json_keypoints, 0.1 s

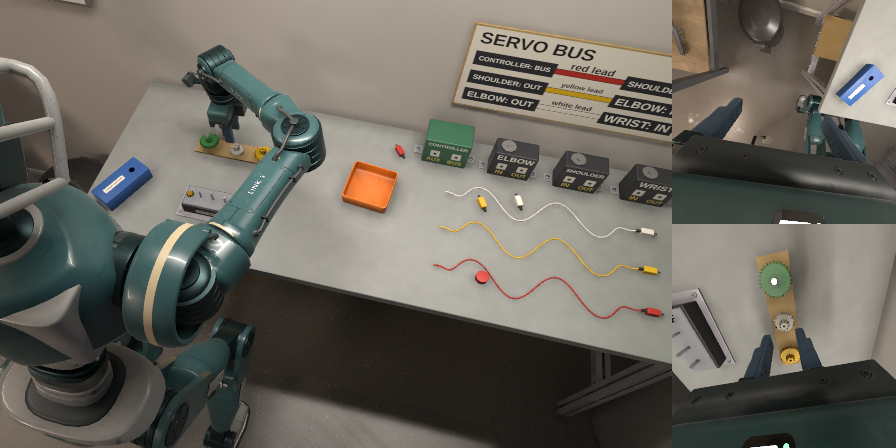R 534 -76 81, -1 1 -100, 100 7 -1, 32. L 333 395 268, 0 0 -100, 0 -100 0, 110. Base. Camera -179 -498 1031, 48 11 -87, 24 -97 1
{"right": {"points": [535.6, -76.8, 200.8, 508.3, -77.8, 81.0, 560.5, -74.4, 80.5]}, "left": {"points": [332.5, 395.0, 388.0, 332.6, 330.0, 268.0, 332.5, 460.0, 268.0]}, "base": [0.0, 0.0, 0.000]}

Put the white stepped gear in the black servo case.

{"right": {"points": [537.1, -77.1, 179.0, 511.1, -76.8, 59.0, 563.5, -75.5, 59.1]}, "left": {"points": [332.3, 395.0, 388.1, 332.4, 330.0, 268.1, 332.3, 460.0, 268.1]}}
